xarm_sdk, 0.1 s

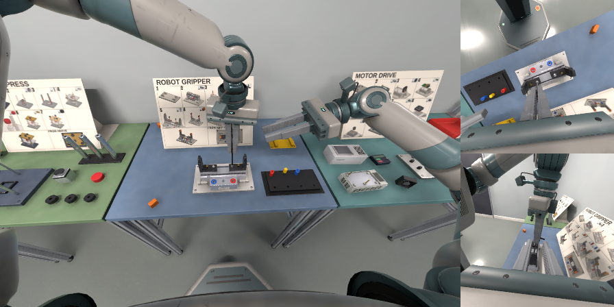R 479 -140 226, 0 94 -34, 100 0 0, 28. L 482 -34 165, 1 0 -100, 24 97 0, 5. Base. Camera 134 -7 523, 67 -4 -74, -6 -100 0
right.set_servo_cartesian([479.4, -139.6, 226.1, 179.7, -69.9, 90.3])
right.set_gripper_position(183)
left.set_servo_cartesian([481.5, -34.3, 164.7, -179.9, 0.8, 166.4])
left.set_gripper_position(30)
base.move(0.0, 0.0, 0.0)

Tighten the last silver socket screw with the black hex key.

right.set_servo_cartesian([479.5, -139.5, 225.9, 179.7, -69.9, 90.3])
left.set_servo_cartesian([481.6, -33.6, 164.8, -179.9, 0.7, 200.4])
left.set_gripper_position(28)
